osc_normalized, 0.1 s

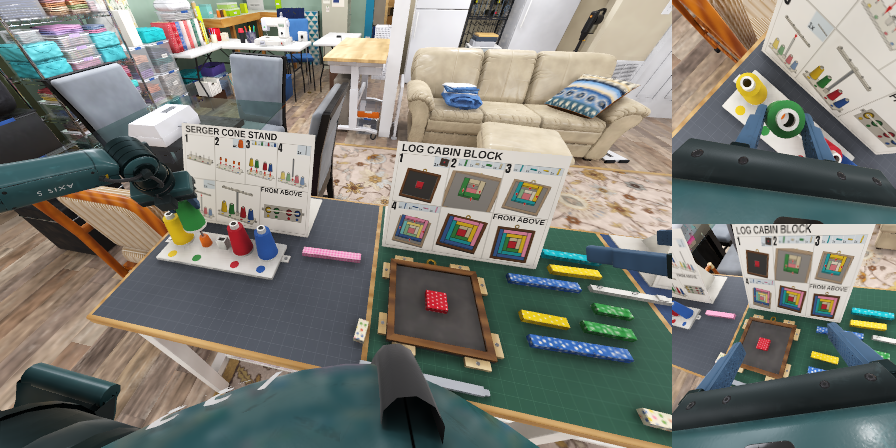R 396 -320 325, 69 32 -65, 43 -90 0, 110. L 504 493 164, 41 23 -88, 49 -87 0, 45. Base. Head 12 44. Camera 110 17 568, 70 15 -70, 21 -98 0

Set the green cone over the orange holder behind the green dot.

[0.000, 0.000, 0.000, 0.000, 0.000, 0.000, -1.00, 0.011, -0.003, -0.047, 0.000, 0.000, 0.000, 0.42, 0.000, 0.000, 0.000, 0.000, 0.000]
